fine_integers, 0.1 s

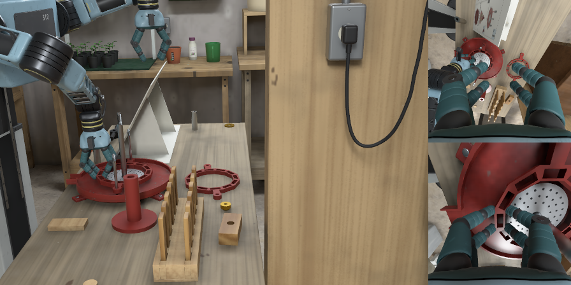R 297 -58 42, 5 1 -100, 98 21 5, 13, tips 19 -13 129, 19 16 130, -19 15 131, -19 -13 130. L 422 100 360, 0 0 -100, 88 48 0, 38, tips 19 27 131, 19 -27 131, -19 -27 131, -19 27 131. Base. Camera 947 -1289 596, -23 92 -33, 97 23 -3
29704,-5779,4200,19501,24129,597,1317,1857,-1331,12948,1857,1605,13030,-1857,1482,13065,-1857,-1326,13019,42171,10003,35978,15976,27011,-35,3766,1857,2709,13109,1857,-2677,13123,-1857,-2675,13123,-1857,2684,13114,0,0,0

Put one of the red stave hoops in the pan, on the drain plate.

29721,-5845,4257,19506,24138,584,0,1857,68,12298,1857,-945,11530,-1857,-1068,11565,-1857,1074,11619,41462,11935,35875,16683,26593,-43,3794,1857,2651,13124,1857,-2688,13129,-1857,-2689,13129,-1857,2701,13140,4,-3,-1
